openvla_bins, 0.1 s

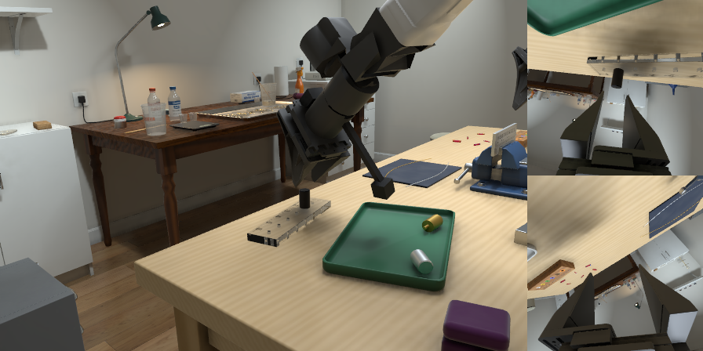R 563 -143 943, -51 59 63, -82 -11 -56, 75. L 70 4 708, -38 50 78, -83 18 -52, 36. Camera 1115, -5 -96 -27

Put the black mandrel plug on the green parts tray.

128 128 128 128 128 128 255 129 128 128 128 128 128 122
